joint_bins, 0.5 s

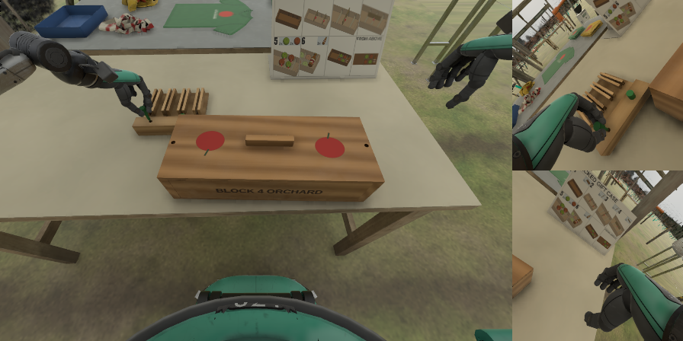R joints 86 86 -70 106 78 -63 22, 518 -415 186, 1 -1 -100, 100 -1 1, 52, tips 15 13 124, 21 80 125, 4 80 125, -13 80 121, -28 82 110. L joints 66 66 -58 94 75 -57 5, 582 316 87, -1 0 -100, -94 34 1, 7, tips 15 -36 123, 25 -55 125, 8 -61 125, -10 -43 56, -22 -42 51. Torso joints 233. Base. Head 0 49. Camera 135 0 451, 55 0 -83, 0 -100 0

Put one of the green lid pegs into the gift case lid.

128 128 128 128 128 128 128 138 128 128 128 128 128 128 128 128 128 128 128 128 128 128 128 131 129 130 130 130 123 128 0 128 127 128 128 128 128 128 128 128 128 128 128 128 128 128 128 128 128 128 128 128
